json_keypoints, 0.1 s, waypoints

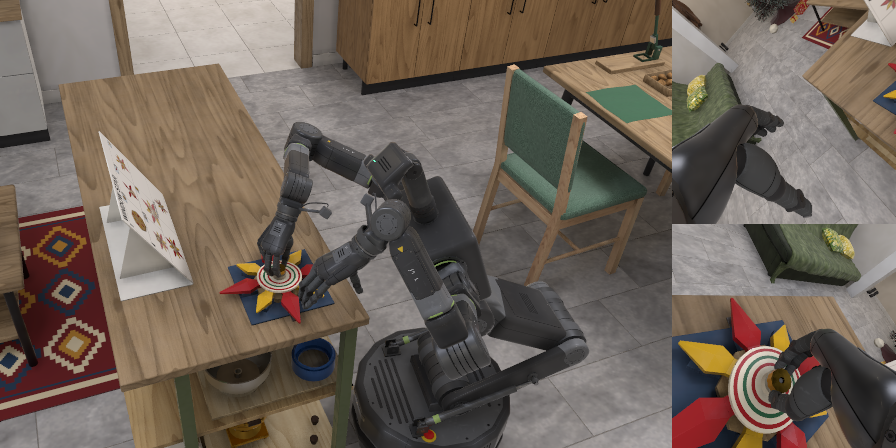R 517 -14 846, 0 -1 -100, 66 75 -1, 25, tips 15 26 124, 24 66 125, 7 66 125, -9 40 58, -21 39 53. L 459 327 1083, 0 0 -100, -100 0 0, 96, tips 15 12 123, 21 -106 124, 4 -106 125, -13 -107 122, -28 -104 102. Base. Camera 719 1315 2103, -20 -75 -63, -98 21 5
{"right": {"points": [517.5, -13.0, 966.4, 502.3, -30.5, 846.5, 531.9, 2.8, 846.2], "thumb": [15.0, 26.5, 124.3], "index": [23.8, 66.0, 125.1], "middle": [6.8, 66.0, 125.3], "ring": [-9.5, 40.1, 58.5], "little": [-21.0, 39.3, 53.3]}, "left": {"points": [459.3, 327.6, 1202.8, 401.0, 327.4, 1082.9, 517.0, 327.4, 1082.6], "thumb": [15.0, 12.1, 123.0], "index": [21.1, -105.7, 124.2], "middle": [4.0, -106.3, 125.3], "ring": [-12.5, -106.9, 121.6], "little": [-28.1, -104.4, 102.2]}, "base": [0.0, 0.0, 0.000]}

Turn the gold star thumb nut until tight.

{"right": {"points": [517.5, -12.5, 966.4, 504.1, -21.2, 846.5, 529.7, -5.1, 846.3], "thumb": [15.8, 41.1, 120.4], "index": [22.7, 59.4, 123.4], "middle": [6.3, 57.8, 122.4], "ring": [-9.6, 40.3, 58.2], "little": [-20.3, 39.2, 54.3]}, "left": {"points": [459.0, 327.9, 1202.8, 400.9, 327.9, 1082.9, 516.9, 327.9, 1082.7], "thumb": [15.0, 12.0, 123.1], "middle": [4.0, -106.2, 125.3]}, "base": [0.4, 0.2, -0.001]}
